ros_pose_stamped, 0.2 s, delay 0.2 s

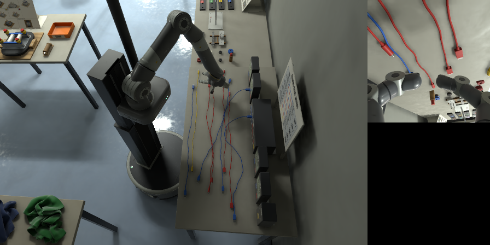R 321 493 90, -8 44 -89, -100 0 9, 21, tips 0 -23 158, 30 125 156, 0 21 160, -30 124 158. Base. Camera 731 -588 1507, -30 42 -86, 89 45 -8
pose: {position: {x: 0.3208, y: 0.4927, z: 0.0898}, orientation: {x: -0.682, y: 0.694, z: 0.189, w: 0.129}}
gripper: {position: 0.0212}
thumb: {thumb_x: 0.0000, thumb_y: -0.0232, thumb_z: 0.1579}
index: {index_x: 0.0303, index_y: 0.1252, index_z: 0.1565}
middle: {middle_x: 0.0000, middle_y: 0.0213, middle_z: 0.1599}
ring: {ring_x: -0.0303, ring_y: 0.1237, ring_z: 0.1579}
base: {forward: 0.0000, left: 0.0000, turn_left: 0.000}

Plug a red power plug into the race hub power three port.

pose: {position: {x: 0.2835, y: 0.4813, z: 0.0852}, orientation: {x: -0.773, y: 0.590, z: 0.214, w: 0.092}}
gripper: {position: 0.0213}
thumb: {thumb_x: 0.0000, thumb_y: -0.0231, thumb_z: 0.1580}
index: {index_x: 0.0303, index_y: 0.1259, index_z: 0.1561}
middle: {middle_x: 0.0000, middle_y: 0.0218, middle_z: 0.1604}
ring: {ring_x: -0.0303, ring_y: 0.1250, ring_z: 0.1567}
base: {forward: 0.0002, left: 0.0000, turn_left: -0.001}
